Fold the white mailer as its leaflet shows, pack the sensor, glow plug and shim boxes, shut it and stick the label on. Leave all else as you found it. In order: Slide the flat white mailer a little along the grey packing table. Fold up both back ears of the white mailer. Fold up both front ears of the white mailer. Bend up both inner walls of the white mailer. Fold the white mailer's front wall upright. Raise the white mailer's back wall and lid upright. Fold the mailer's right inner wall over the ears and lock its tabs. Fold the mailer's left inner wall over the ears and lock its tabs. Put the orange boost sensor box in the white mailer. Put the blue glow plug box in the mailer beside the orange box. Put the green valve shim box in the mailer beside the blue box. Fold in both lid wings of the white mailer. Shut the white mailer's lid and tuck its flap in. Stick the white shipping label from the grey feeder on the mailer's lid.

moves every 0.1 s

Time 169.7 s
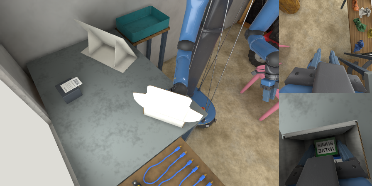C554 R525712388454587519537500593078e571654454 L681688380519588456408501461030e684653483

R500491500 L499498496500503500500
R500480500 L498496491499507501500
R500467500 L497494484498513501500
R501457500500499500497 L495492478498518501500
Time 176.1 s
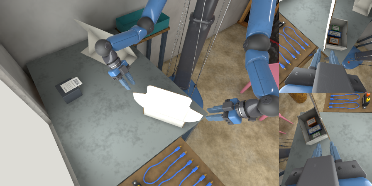C554 R492663384553579470445506416030e509626464 L580663344440575526537497593030e634616406

R499498486495483497500 L500499500
R501499492497488498500
L500500501
hold
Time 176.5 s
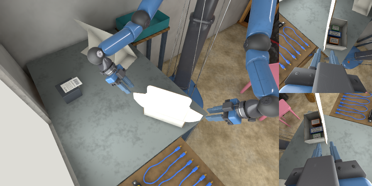C554 R491663379562575477463503407030e504614456 L580663344440575526537497593030e634615406

R500500501500500500500
hold
R500500500
hold
hold
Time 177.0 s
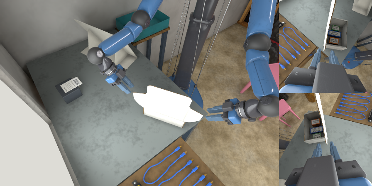C554 R491663379562575477463503407030e504614456 L580663344440575526537497593030e634615406

R509510495 L493509502
R517520491500500500494 L485519504500499500494
R518522491 L483522506
R515518493500501500484 L486519506501500500484
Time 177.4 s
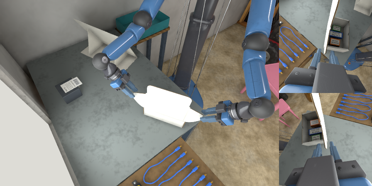C554 R497670376562575478463503407024e507614454 L575670345440575526537497593030e631614406

R510512497 L491512505
R506506499500500500486 L495505503500500500483
L498502501
hold
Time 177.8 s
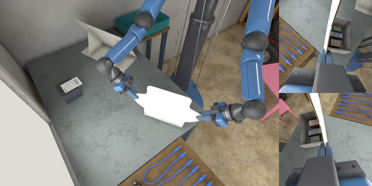C554 R500673375562575477462503407006e508615454 L572673346440575527537497593006e630613406

hold
R501500499500501500500 L499501501500499500500
R502500502499505501500 L500501504498494500500
R504500506498511502500 L501501507497489500500
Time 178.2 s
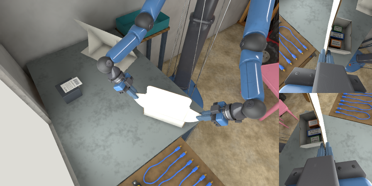C554 R500673375560576475459502409006e509619456 L572673346439575523533498594006e631618409

R507500509498518501500 L502501511498483500500
R508500510499524500500 L502501514499476500500
R510500510500528500500 L500501515500472500500
R512500509500530500500 L498500515500470500500
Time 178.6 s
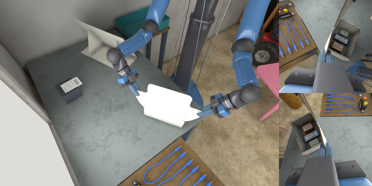C554 R502673379549576457435500424006e520637472 L574673350435576503505500600006e636637427

R514500507499531500500 L496500515500469501500
R514500506499531500500 L494500514500468501500
R514500505500531500500 L493500513500468500500
R515500503500532500500 L492500512500468500500
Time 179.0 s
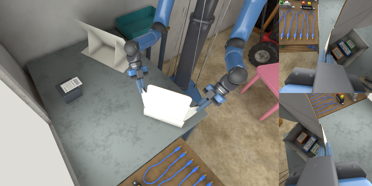C554 R507673383524576439407499463006e534648486 L573673356441576473458500591006e637647446

R514500501500532500500 L490500511500468501500
R514501500500531499500 L489501510500469501500
R514501499498530500500 L490501509499470501500
R514502500496529501500 L490502509498471501500
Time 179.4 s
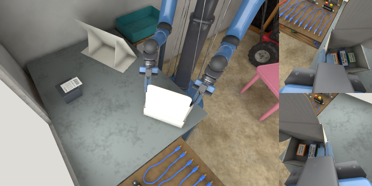C554 R513673383489575435401499516006e543652494 L568673361463575445418500557006e635650456

R512503501494525501500 L492504509495475503500
R511505503491519502500 L494505510492480505500
R509508507488512503500 L498508511489488506500
R507511510485505505500 L502510511486495507500
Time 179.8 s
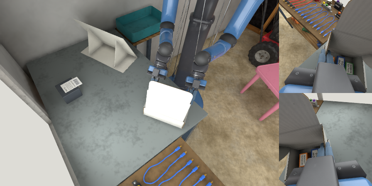C554 R518675385467565431410501544006e548654502 L566675366477565428405499530006e636652463

R505513511484501506500 L505512511484498507500
R504514511484500506500 L505512511483500507500
R503515509484500506500 L504513509484500506500
R503515507485500506500 L503513508485500506500
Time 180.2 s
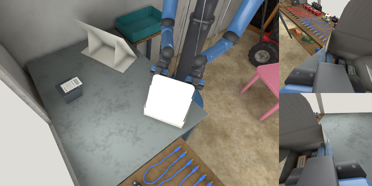C554 R520680390461542418411504545006e550655517 L568680371472542414404497529006e645654473

R503512505490500504500 L501510506490500504500
R502507502496499502500 L499504503496500502500
L499500500
hold
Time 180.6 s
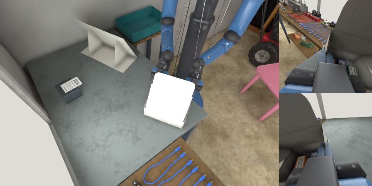C554 R521682391460532414410504544006e551654521 L568683372471533410405495530006e647654475

R500500500500500500500
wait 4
R500500500
hold
hold
hold
R500500500500500500524
hold
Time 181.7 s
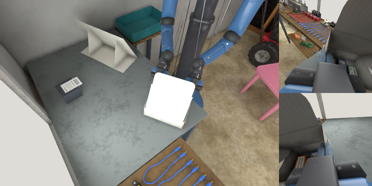C554 R521682391460532414410504544006e551654521 L568683372471533410405495530006e647654475

hold
hold
hold
hold
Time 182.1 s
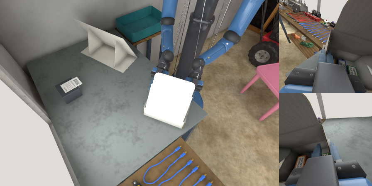C554 R521682391460532414410504544030e551655521 L568683372471533410405495530006e647654475

R501499502
R503498508
R506495514502500500505
R511487520504498502500
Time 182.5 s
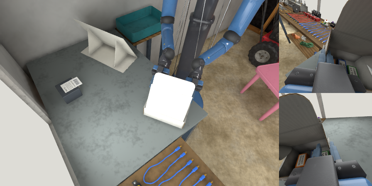C554 R523680396460534415410503543031e551654524 L568683372471533410405495530006e647654475

R514477522507496504520
R513467515512493507500
R513460505517489509519
R513456497520486511500
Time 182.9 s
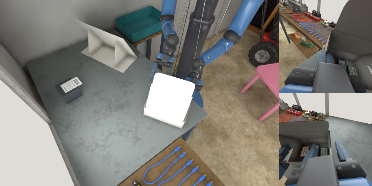C554 R528667401465544417406488533064e551654529 L568683372471533410405495530006e647654475

R513456492522485512521
R513458486522485512500
R514462481522485511512
R515467476522484511500
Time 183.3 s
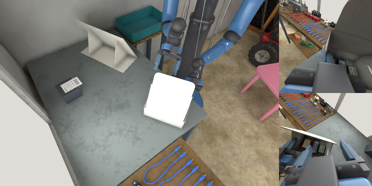C554 R535647395474567430407462498094e550654505 L568683372471533410405495530006e647654475

R515473473521484510500
R511479472518486509500
R507486475515489507500
R503493482509494504500
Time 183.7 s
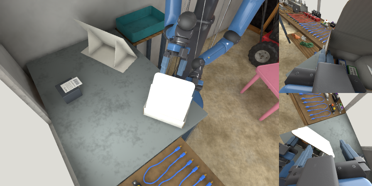C554 R540639383477580444416455470094e551646477 L568683372471533410405495530006e647654475

R500497488504497502500
hold
R499500499
R499500500500500500500
hold
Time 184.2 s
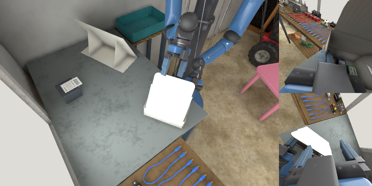C554 R539639381477581446417455467094e551644473 L568683372471533410405495530006e647654475

R499499498
R496498491
R493498486
R494504488
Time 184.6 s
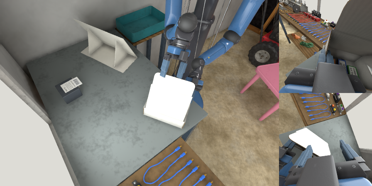C554 R538638378477581446417455467094e551643470 L568683372471533410405495530006e647654475

R496510491
R497512494
R499512498
R503510508
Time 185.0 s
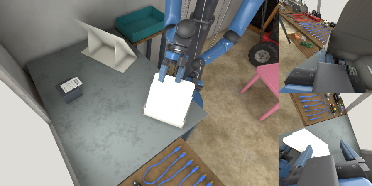C554 R537643375477581446417455468094e550643471 L568683372471533410405495530006e647654475

R506508515
R506509515502500499500
R506513514505500498500
R506517513508500497500
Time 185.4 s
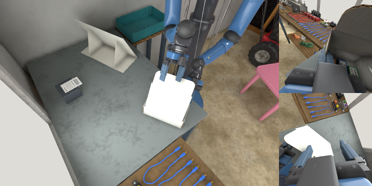C554 R539647380478582447416456467093e551646476 L568683373470533410405495530006e647654476

R505522512510500496500
R503525509511500496500
R502526506512499496500
R500526503512499495500
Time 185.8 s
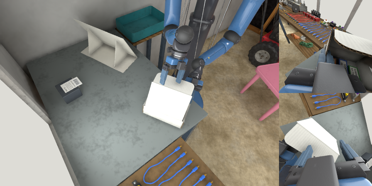C554 R541656384483589459414466462093e550645476 L568683373470532410405495531006e648654476

R499525501512500496500
R499522498510500497500
R499518498508499497500
R499510499
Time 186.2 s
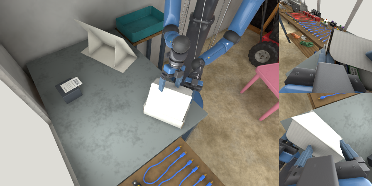C554 R540666383490596474412479457093e549643471 L568684372470533411405495530006e647654475

L500496499499500500500
hold
hold
L500499500500499500524
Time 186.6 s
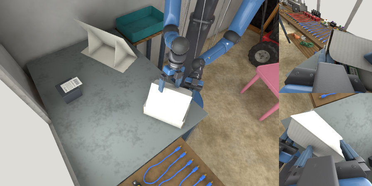C554 R540666383490596475412480457094e549643471 L568683372470533411405496530006e647654475

hold
L500499500
hold
hold
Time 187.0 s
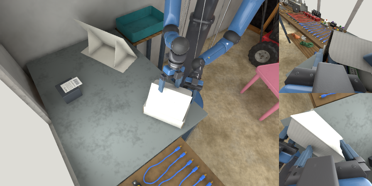C554 R540667384490596475412480457094e549643471 L568683372471533410405496530027e647654475

hold
hold
hold
L501500502
L503496510
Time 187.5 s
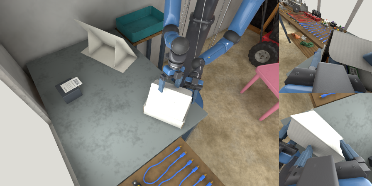C554 R540667384490596475412480457094e549643471 L569683373471533410405496530030e647654476

L507493518500502499503
L513492523501507496500
L518493522503512494507
L517496511503514492500
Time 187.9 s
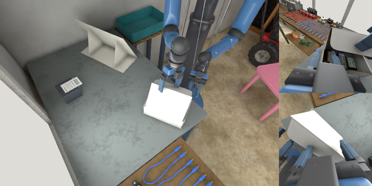C554 R540667384490596475412480457094e549643471 L574680382464537415408500539037e657654483

L514499502503515491500
L513501499503516491500
L512502498503516491506
L510503496504517490500
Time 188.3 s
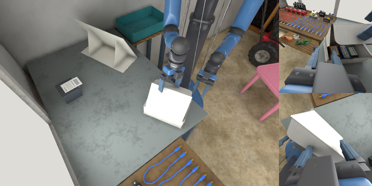C554 R540667384490596475412480457094e549643471 L581680382449548429422510562043e659654488

L509502495504519490500
L508503494504521489507
L503506490505525486500
L500509486506529483508
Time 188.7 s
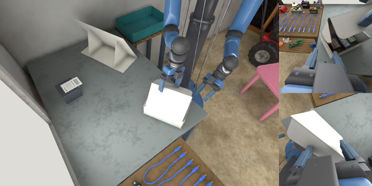C554 R540666384490596475412480457094e549643471 L584681379439561449446516583050e653655481

L499510483506531483500
L498510483507531483512
L492512486507531482500
L486514488507531482514
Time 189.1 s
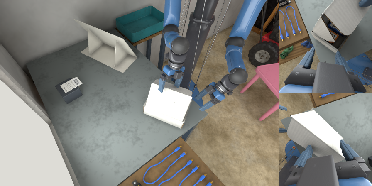C554 R540667384490596475412480457094e549643471 L581687371444582490502514599077e643651455

L481515489506530482500
L479513491506528484506
L483510494505521488500
L489507496503513492500
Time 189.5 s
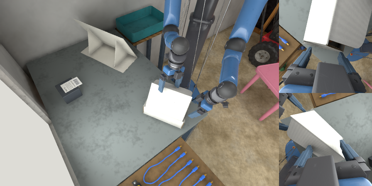C554 R540667384490596475412480456094e549643471 L573692368463592515540501592090e630639433

L495504499501506495500
hold
L500500500500500500500
hold
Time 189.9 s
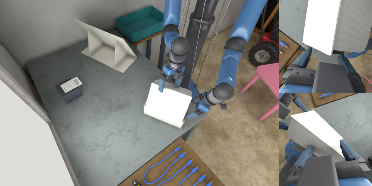C554 R540667384490596475412480457094e549643471 L573693368466593516543500590090e627636430

hold
L500500500
hold
L500503500
L500509501
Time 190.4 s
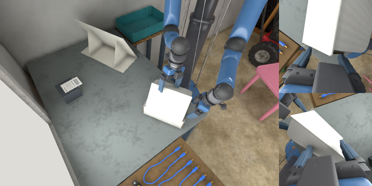C554 R540667384490596475412480457094e549643471 L573694368466593516543500590090e628636430

L499513501
L498514501
R500505501501502500500 L498512501
R500510503501504500500 L498514502
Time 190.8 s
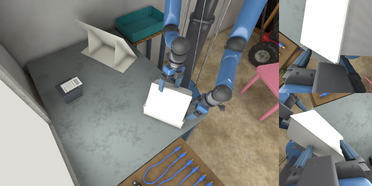C554 R541667385490596476411480458094e549643471 L572697368465592516543500590089e627636429

R500515502501504500500 L498515502
R500518501
R500519500
R500520500
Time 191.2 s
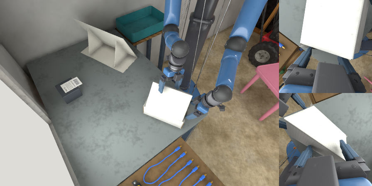C554 R541674387490597476410481460094e549645474 L572697368465592517543500590089e627635429

R500520501
R500518501
R500517501
R500516500
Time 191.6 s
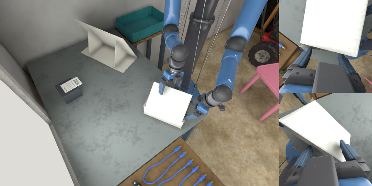C554 R542680389489597476410480460094e550646478 L572697368465592517543500590089e627635429

R499513499
hold
hold
hold
